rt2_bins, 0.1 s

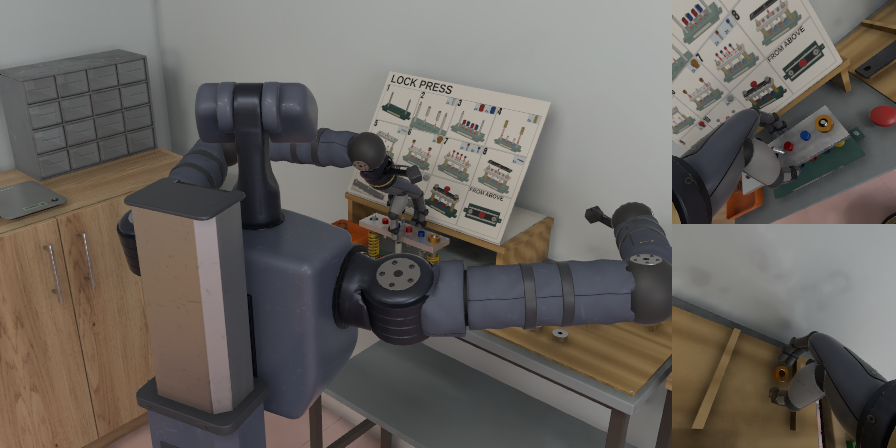R 587 -529 827, 0 0 -100, 85 -53 0, 44, tips 15 17 124, 24 77 125, 6 76 125, -10 40 66, -21 39 59. L 504 -57 915, 0 0 -100, -96 29 0, 49, tips 15 -14 124, 25 -78 125, 6 -78 125, -10 -42 56, -22 -42 51. Base. Camera -777 -562 1561, 81 42 -42, 46 -89 -1

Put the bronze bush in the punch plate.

0 128 128 128 128 128 128 138 128 128 128 128 128 128 128 128 128 128 128 128 128 128 128 128 128 126 128 128 128 162 128 128 128 128 128 128 128 128 128 128 128 128 128 128 128 128 128 128
